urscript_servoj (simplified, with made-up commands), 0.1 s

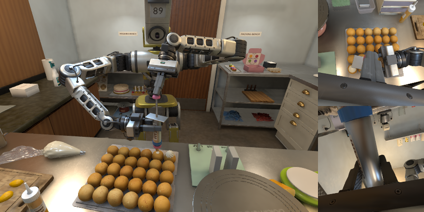R joints 90 41 -124 95 47 42 32, 474 -16 196, 17 98 0, -98 17 0, 33. L joints 109 24 -85 108 -104 74 -121, 472 -25 341, 57 -32 -76, -50 -87 0, 0. Torso joints 437. Base. Camera 1041 -57 560, -90 6 -44, 7 100 0
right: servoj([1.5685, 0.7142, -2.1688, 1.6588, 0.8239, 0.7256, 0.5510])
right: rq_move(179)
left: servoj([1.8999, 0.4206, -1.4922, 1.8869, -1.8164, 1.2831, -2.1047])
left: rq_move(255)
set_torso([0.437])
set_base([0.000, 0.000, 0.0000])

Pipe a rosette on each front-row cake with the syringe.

right: servoj([1.5735, 0.7209, -2.1620, 1.6825, 0.8301, 0.7072, 0.5431])
right: rq_move(255)
left: servoj([1.8950, 0.4304, -1.4959, 1.9061, -1.8152, 1.2848, -2.0974])
set_base([0.000, 0.000, -0.0003])
